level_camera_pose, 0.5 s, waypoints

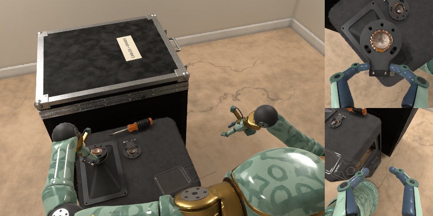R 194 764 678, -49 77 40, 63 0 77, 33, tips 0 -23 97, 0 22 97. L -251 767 571, 13 96 26, 91 -1 -42, 28, tips 0 21 85, 0 -17 85. Camera 1617, -2 70 72, 100 3 0
R548691419451577540563500577033t500500500i500500500 L437692393513596526591499458028t500500500i500500500

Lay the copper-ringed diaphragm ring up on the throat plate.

R549691419451577540563500577033 L437694393515595529591498458014t500494497i500510497
